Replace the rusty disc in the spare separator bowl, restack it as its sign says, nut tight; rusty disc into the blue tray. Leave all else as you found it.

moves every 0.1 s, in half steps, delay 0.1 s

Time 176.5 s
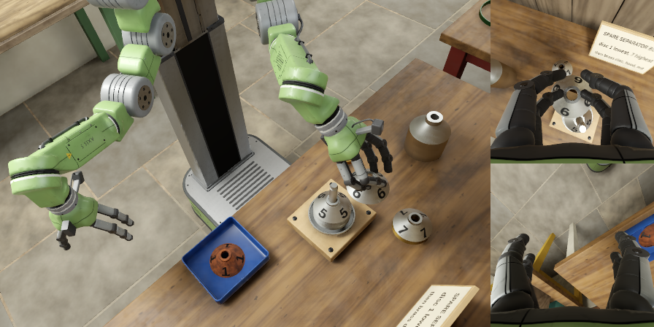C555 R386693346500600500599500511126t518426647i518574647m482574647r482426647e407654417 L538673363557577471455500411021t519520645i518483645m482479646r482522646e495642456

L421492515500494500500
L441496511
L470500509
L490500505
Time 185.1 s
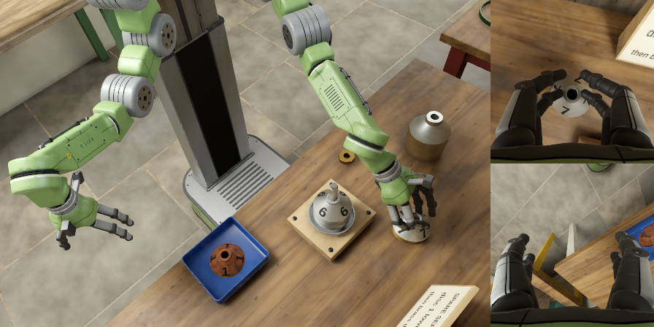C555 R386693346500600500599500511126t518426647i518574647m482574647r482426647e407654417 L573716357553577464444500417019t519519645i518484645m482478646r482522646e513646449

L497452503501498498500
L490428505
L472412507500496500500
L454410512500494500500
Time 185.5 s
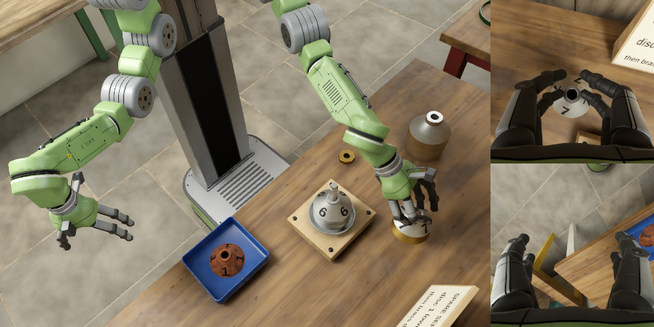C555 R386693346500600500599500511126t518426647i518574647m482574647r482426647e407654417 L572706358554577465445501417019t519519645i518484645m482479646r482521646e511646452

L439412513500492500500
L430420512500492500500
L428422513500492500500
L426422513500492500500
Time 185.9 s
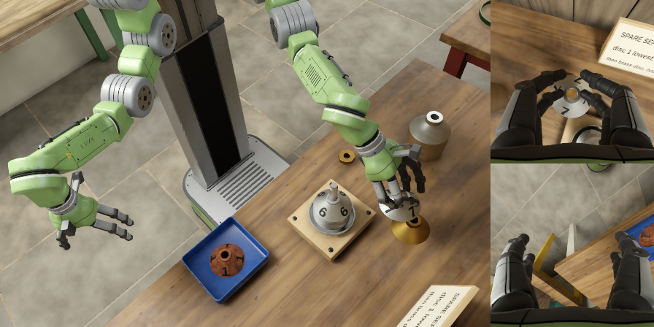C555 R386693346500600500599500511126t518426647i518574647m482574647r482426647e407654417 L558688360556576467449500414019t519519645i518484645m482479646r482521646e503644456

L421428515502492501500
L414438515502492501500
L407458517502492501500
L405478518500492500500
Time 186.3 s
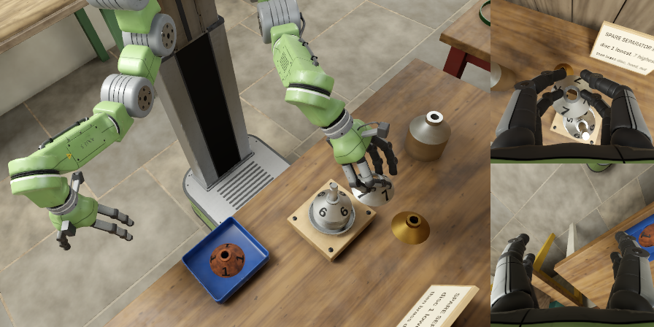C555 R386693346500600500599500511126t518426647i518574647m482574647r482426647e407654417 L541674362557576470453500411019t519519645i518484645m482479646r482521646e495641457

L419490514500492500500
L441496511
L470498507
L490500505
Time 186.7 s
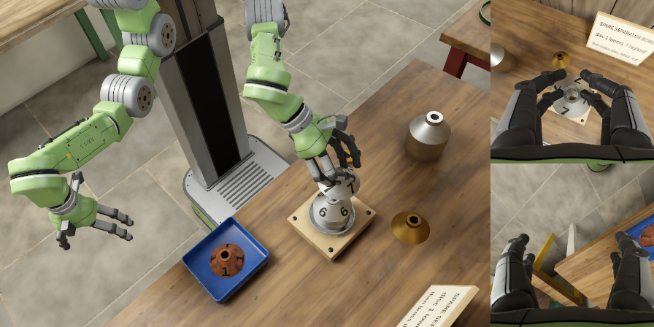C555 R386693346500600500599500511126t518426647i518574647m482574647r482426647e407654417 L526672365558576472457500410019t519519645i518484645m482479646r482521646e489641458

hold
hold
L499498502500498500500
hold
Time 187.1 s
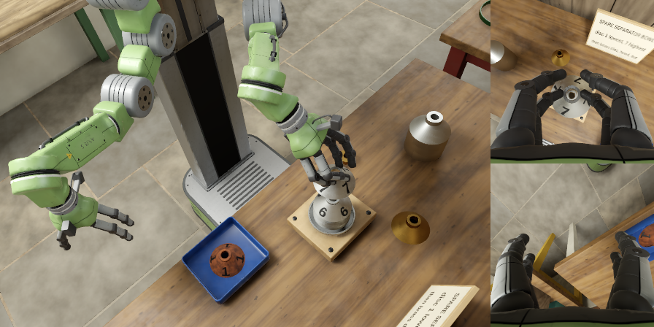C555 R386693346500600500599500511126t518426647i518574647m482574647r482426647e407654417 L526672365558577473457500410019t519519645i518484645m482479646r482521646e489641457

hold
hold
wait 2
L501498504
L501506504
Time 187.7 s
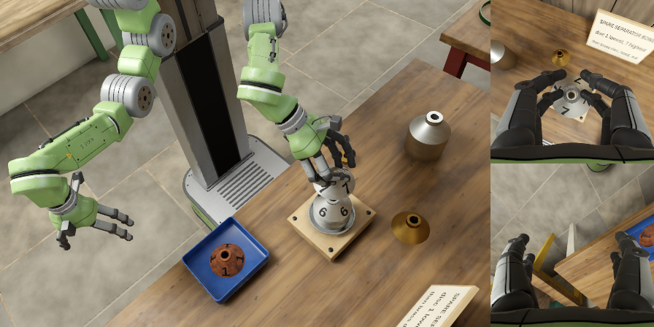C555 R386693346500600500599500511126t518426647i518574647m482574647r482426647e407654417 L525672365558577473458500409019t519519645i518484645m482479646r482521646e489641457

L501524504
L501542503
L501550503
L501550504
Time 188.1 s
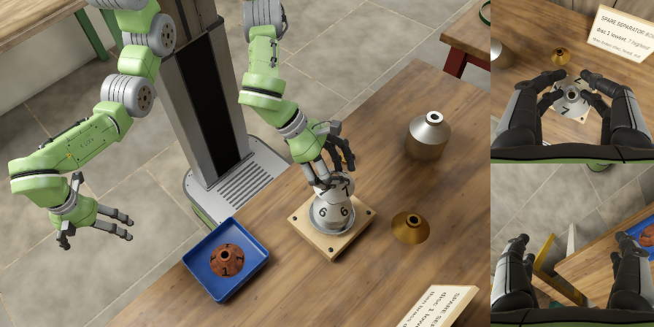C555 R386693346500600500599500511126t518426647i518574647m482574647r482426647e407654417 L526678365559577473458500409019t519519645i518484645m482479646r482521646e489644458

L501548504
L499546504
L499548504
L499548504
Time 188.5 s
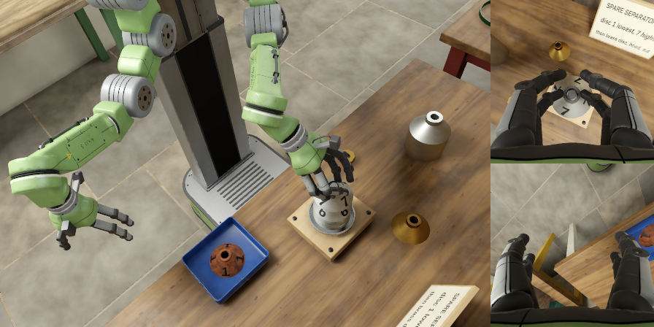C555 R386693346500600500599500511126t518426647i518574647m482574647r482426647e407654417 L525689365558577473458500409019t519519645i518484645m482479646r482521646e489649459

L501536503
L501522503
hold
L499500504
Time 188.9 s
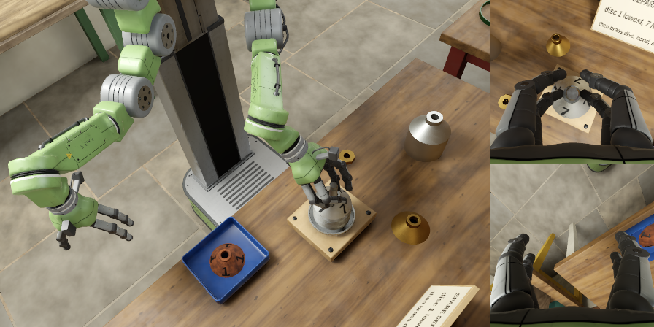C555 R386693346500600500599500511126t518426647i518574647m482574647r482426647e407654417 L526696365559576473458500409019t519519645i518484645m482479646r482521646e489650459

L499500504
hold
hold
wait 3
L501498503
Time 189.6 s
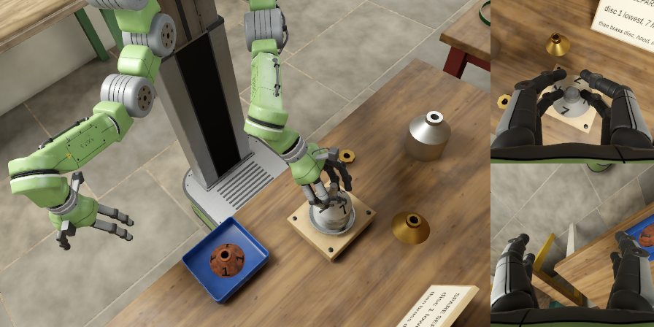C555 R386693346500600500599500511126t518426647i518574647m482574647r482426647e407654417 L525696365558577473458500409019t519519645i518484645m482479646r482521646e489650459

L501496503t500502501i500498500m500503499r500498499
Lt500508501i500491501m500496500r500505500
L501492503t500513502i500484502m500489501r500511501
L501474504t500512501i500485502m500488501r500512501
L501452504
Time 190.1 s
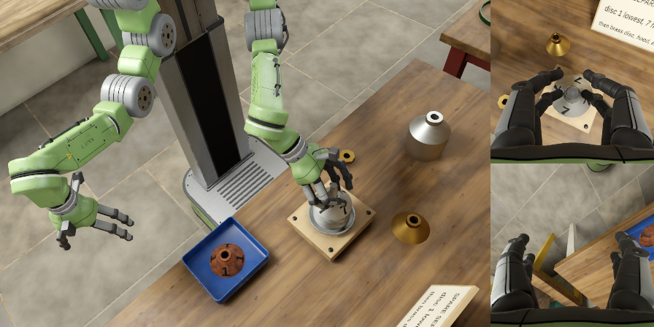C555 R386693346500600500599500511126t518426647i518574647m482574647r482426647e407654417 L526695365558577473458500409039t519529646i518473646m482473646r482528646e489650459

L501424503
L511408499500502500500
L544424494500504500500
L579458491500506500500e537474485
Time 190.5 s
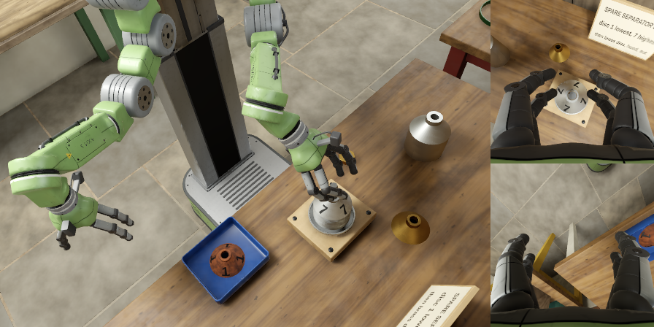C555 R386693346500600500599500511126t518426647i518574647m482574647r482426647e407654417 L527679364558576472457500410051t519533646i518467647m482467647r482534647e491644458

L597500489500508500500e543488487
L597532489500508500500
L585560491500508500500
L573574491498508499500
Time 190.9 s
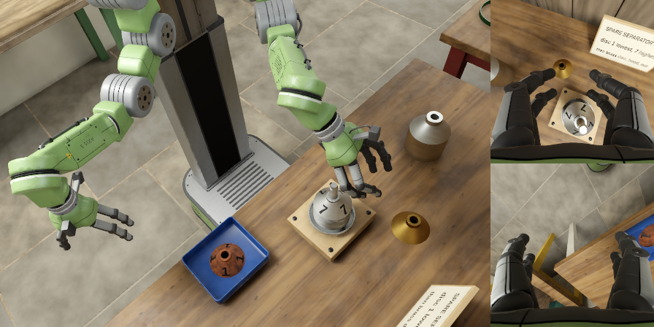C555 R386693346500600500599500511126t518426647i518574647m482574647r482426647e407654417 L547681361556577470452501412051t519533646i518467647m482467647r482534647e500644456

L568582492498508499500
L566584493498508499500
L566584493498508499500
L566582493498506499500
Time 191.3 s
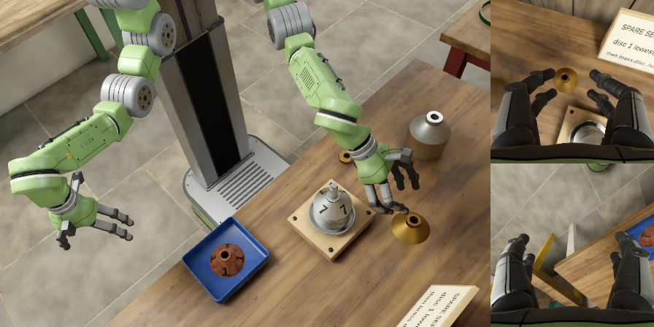C555 R386693346500600500599500511126t518426647i518574647m482574647r482426647e407654417 L562699359555577467448501415051t519533646i518467647m482467647r482534647e507647453

L556570496498506499500
L543554498498506499500
L521530501
hold
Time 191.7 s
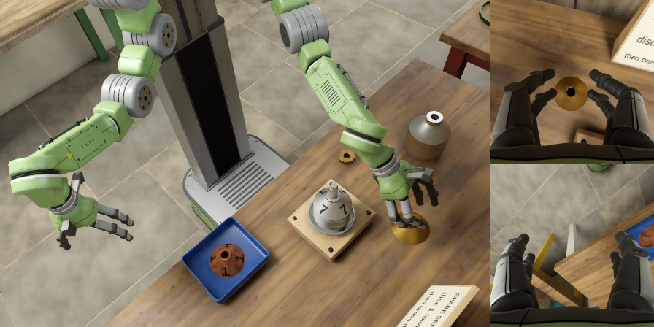C555 R386693346500600500599500511126t518426647i518574647m482574647r482426647e407654417 L573712357554577465445501417051t519533646i518467647m482467647r482534647e513646450

L497498503
hold
L499500502t500498500i500503500m500503500r500497500
L499514502t500495500i500505500m500505500r500495500
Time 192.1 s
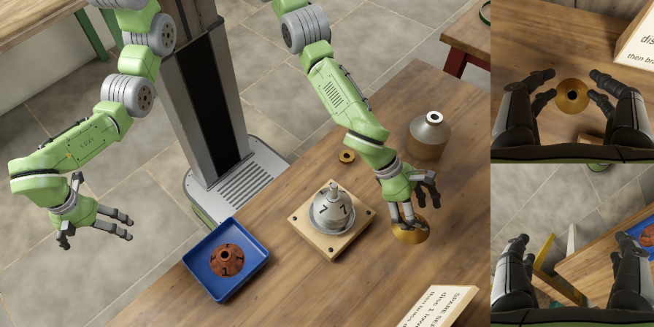C555 R386693346500600500599500511126t518426647i518574647m482574647r482426647e407654417 L573712357554576464444501417051t519533646i518467647m482467647r482534647e513646450

L497526503499502502500i500505500m500505500r500495500
L496530505t500495500i500505500m500505500r500495500
L499524504i500506499m500505499r500495499
L499512504i500502500m500502500r500498500
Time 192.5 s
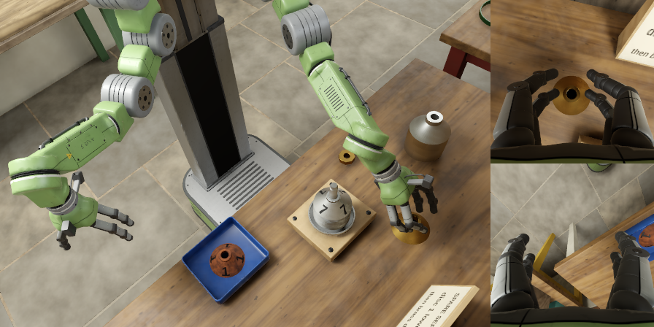C555 R386693346500600500599500511126t518426647i518574647m482574647r482426647e407654417 L573718357553577464444500417040t519528646i518472647m482472647r482529647e513646449

Lr500499500
hold
Li500499500
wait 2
Lt500495500i500506500m500506500r500495500
L501500504t500489500i500512500m500511500r500489500
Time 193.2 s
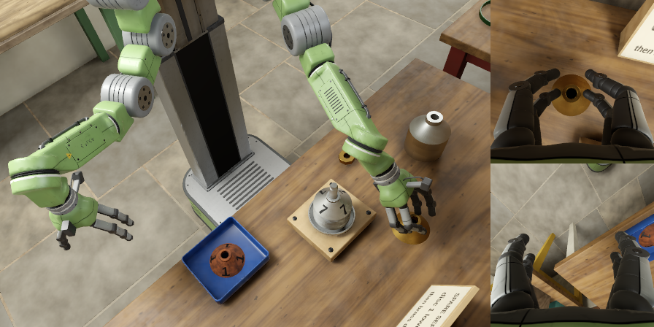C555 R386693346500600500599500511126t518426647i518574647m482574647r482426647e407654417 L573719357553577464444500417037t519527646i518473647m482473647r482527647e513646449

Lt500489500m500511500r500488500
Lt500498499i500505498m500505498r500495498
Lt500498498i500506496m500509496r500492496
Lt500496497i500509495m500515494r500486494
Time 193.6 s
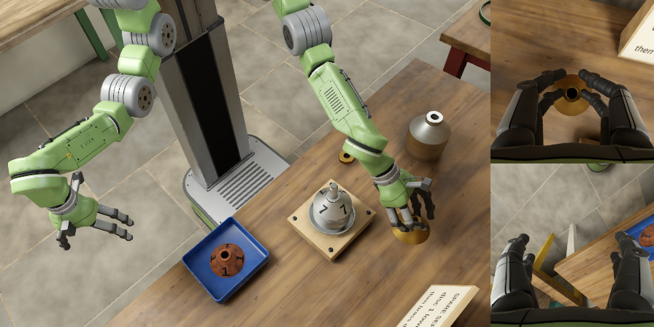C555 R386693346500600500599500511126t518426647i518574647m482574647r482426647e407654417 L573719357553577464444500417017t519517646i518484646m482479647r482521647e514646449

Lm500514495
hold
hold
L499496504
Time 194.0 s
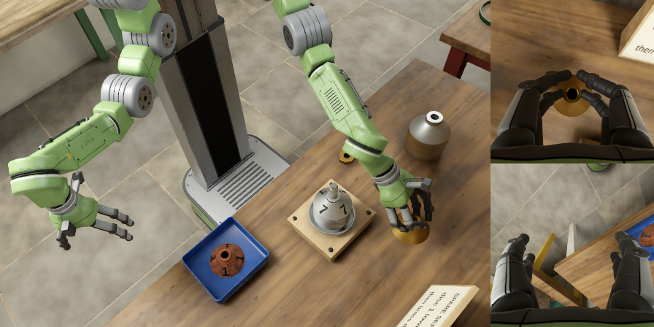C555 R386693346500600500599500511126t518426647i518574647m482574647r482426647e407654417 L573720357553577464444500417004t519513643i518492642m482480646r482521646e514646449

L499488504
L499474504
L497446503498498499500
L490424505500496500500
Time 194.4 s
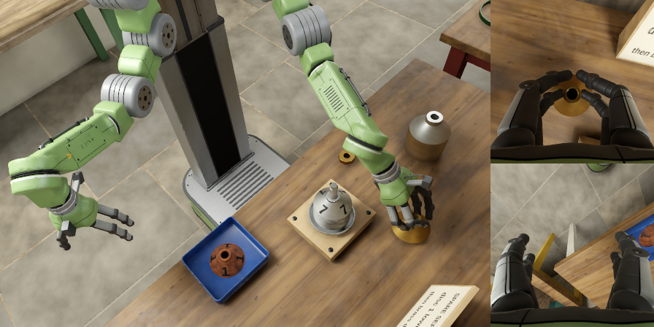C555 R386693346500600500599500511126t518426647i518574647m482574647r482426647e407654417 L573714357553577464444500417004t519513643i518492642m482480646r482521646e513647450

L472408507500494500500
L454406512500494500500
L439408513500494500500
L432412513500492500500
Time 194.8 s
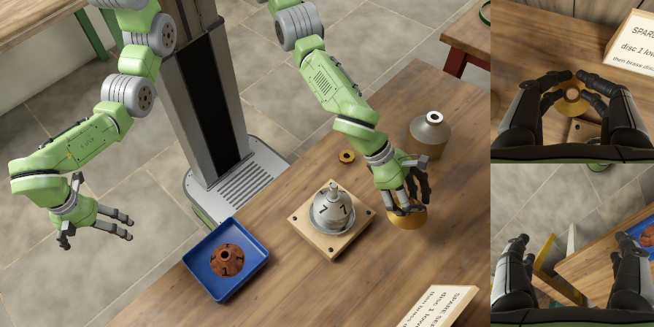C555 R386693346500600500599500511126t518426647i518574647m482574647r482426647e407654417 L564695359554576465447499415004t519513643i518492642m482480646r482521646e507646455

L430414514500492500500
L428414513502492501500
L425420514502492501500
L419430514502492501500
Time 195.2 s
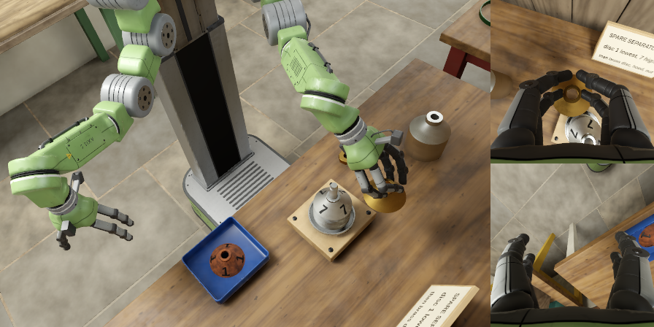C555 R386693346500600500599500511126t518426647i518574647m482574647r482426647e407654417 L548678361556577468452499412004t519513643i518492642m482480646r482521646e499642456

L407450517500492500500
L403472517500492500500
L416488516503492499500
L439494513502494501500
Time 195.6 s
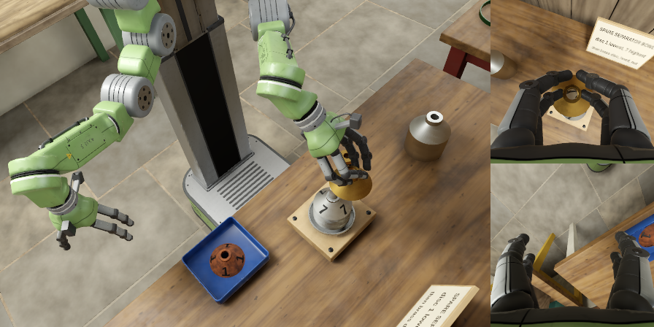C555 R386693346500600500599500511126t518426647i518574647m482574647r482426647e407654417 L530671364558576472456500410004t519513643i518492642m482480646r482521646e491641457

L468496508
L490500505
hold
hold
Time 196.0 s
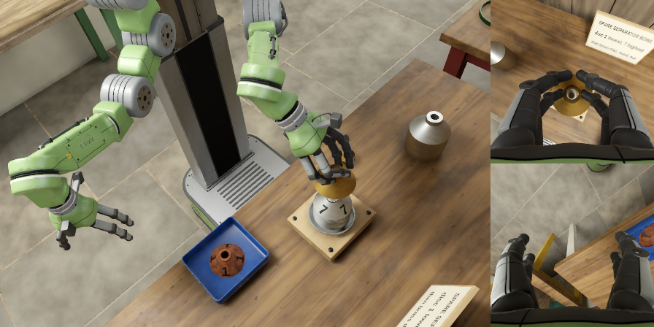C555 R386693346500600500599500511126t518426647i518574647m482574647r482426647e407654417 L525671365558577472457500410004t519513643i518492642m482480646r482521646e489640458

hold
hold
hold
hold
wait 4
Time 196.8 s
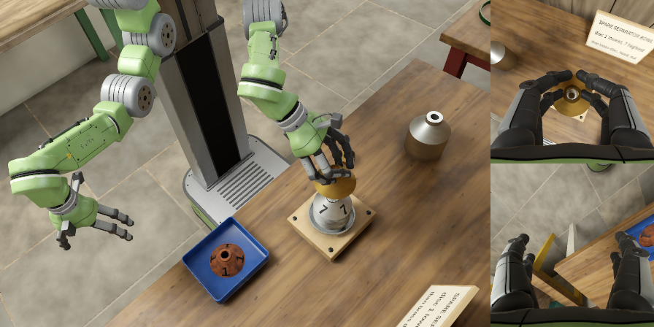C555 R386693346500600500599500511126t518426647i518574647m482574647r482426647e407654417 L525671365558577473457500410004t519513643i518492642m482480646r482521646e489640457

L499522504
L499548504
L499562504
L499560504
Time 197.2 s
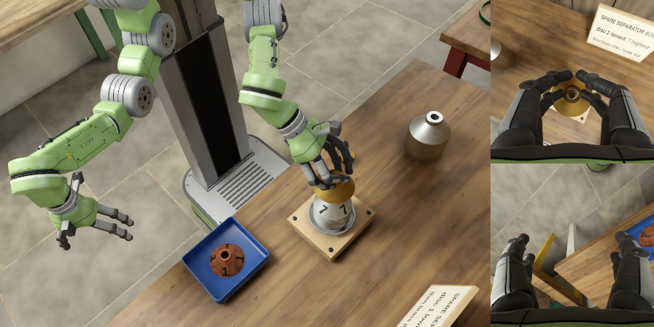C555 R386693346500600500599500511126t518426647i518574647m482574647r482426647e407654417 L525679365558577473458500409004t519513643i518492642m482480646r482521646e489644458

L501558504
L501554504
L501542504
L499530502
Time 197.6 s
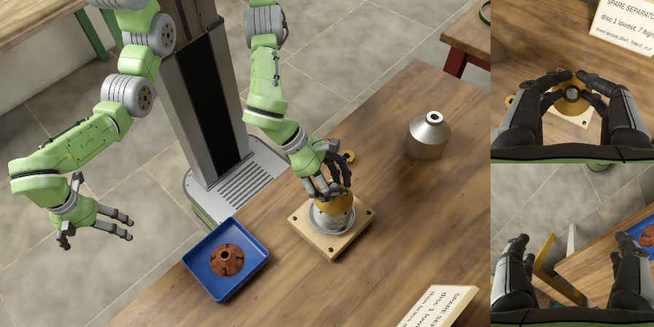C555 R386693346500600500599500511126t518426647i518574647m482574647r482426647e407654417 L525691365558577473458500409004t519513643i518492642m482480646r482521646e489649459

L499516502
hold
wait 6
L501496504t500501500i500498501m500512496r500488496
L501494504t500514504i500485505m500498500r500502500
